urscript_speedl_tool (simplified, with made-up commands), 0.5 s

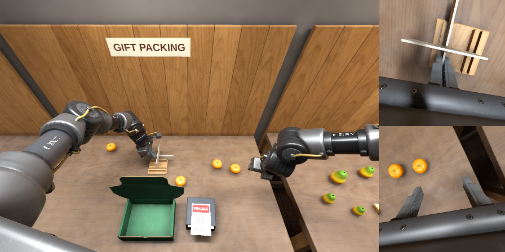R 297 636 375, 11 91 41, 97 0 -26, 75. L -197 773 540, 25 97 0, 0 0 -100, 2. Base. Head 15 45. Camera 820, 0 71 71, 100 0 0

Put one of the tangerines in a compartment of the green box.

right: speedl(in_tool([0.030, -0.091, 0.138, 0.14, -0.01, -0.28]), a=5)
right: rq_move(81)
left: speedl(in_tool([-0.045, 0.041, -0.107, -0.01, 0.00, 0.00]), a=5)
left: rq_move(247)
set_base([0.000, 0.000, 0.000])
set_head([0.00, 0.00])
